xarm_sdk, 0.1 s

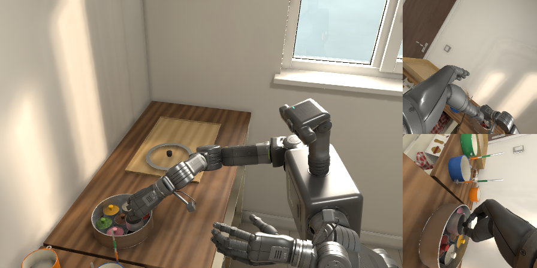R 646 -4 957, 51 -42 -75, 63 77 0, 3, tips 15 33 124, 16 59 125, 6 45 63, -10 43 56, -22 42 50. L 354 303 1218, 59 -80 -14, -79 -53 -29, 96, tips 15 12 123, 21 -106 124, 4 -106 125, -13 -107 122, -28 -104 102. Base. Camera 465 926 1858, -4 -84 -53, -100 4 1
right.set_servo_cartesian([645.6, -4.3, 956.7, -179.7, 41.6, 140.8])
right.set_gripper_position(31)
right.move_thumb(14.9, 33.4, 124.0)
right.move_index(16.0, 58.7, 125.1)
right.move_middle(6.4, 45.1, 62.9)
right.move_ring(-10.0, 42.9, 55.9)
right.move_little(-21.9, 42.0, 50.5)
left.set_servo_cartesian([354.0, 302.6, 1217.7, -115.7, -71.2, -119.2])
left.set_gripper_position(850)
left.move_thumb(15.0, 12.0, 123.1)
left.move_index(21.1, -105.6, 124.2)
left.move_middle(4.0, -106.2, 125.3)
left.move_ring(-12.6, -106.9, 121.5)
left.move_little(-28.2, -104.4, 102.2)
base.move(0.0, 0.0, 0.0)

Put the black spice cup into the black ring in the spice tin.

right.set_servo_cartesian([646.1, -5.1, 925.4, -180.5, 41.2, 140.3])
right.set_gripper_position(0)
right.move_thumb(15.9, 44.6, 120.6)
right.move_index(17.7, 47.9, 121.4)
right.move_middle(6.4, 45.2, 62.9)
right.move_ring(-10.1, 43.2, 55.8)
right.move_little(-21.4, 41.6, 50.9)
left.set_servo_cartesian([354.1, 302.5, 1217.8, -115.6, -71.1, -119.2])
base.move(-0.3, -0.1, 0.0)
